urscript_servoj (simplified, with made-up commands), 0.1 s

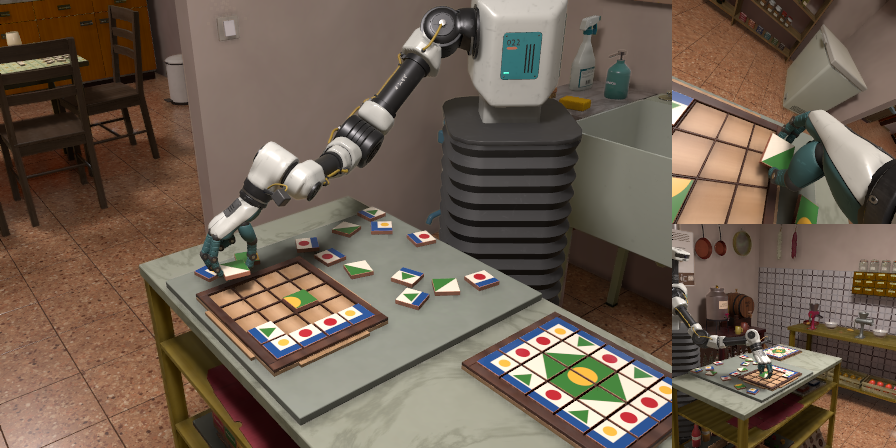R joints 34 36 62 2 -74 50, 512 -617 81, 0 0 -100, 43 -90 0, 46, tips 15 16 124, 24 77 126, 6 78 125, -10 43 56, -22 42 51. Torso joints 369. Base. Camera 1665 -303 751, -89 -8 -45, -7 100 -3
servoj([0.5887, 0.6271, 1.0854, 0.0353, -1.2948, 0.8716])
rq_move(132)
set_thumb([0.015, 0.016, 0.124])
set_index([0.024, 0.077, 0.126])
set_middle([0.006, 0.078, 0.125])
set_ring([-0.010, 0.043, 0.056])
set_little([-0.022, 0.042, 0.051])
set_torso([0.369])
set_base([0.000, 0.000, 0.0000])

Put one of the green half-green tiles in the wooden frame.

servoj([0.6772, 0.5168, 1.0255, -0.0604, -1.2801, 0.8307])
rq_move(172)
set_thumb([0.017, 0.028, 0.123])
set_index([0.023, 0.069, 0.124])
set_middle([0.006, 0.075, 0.124])
set_ring([-0.010, 0.043, 0.055])
set_little([-0.021, 0.041, 0.051])
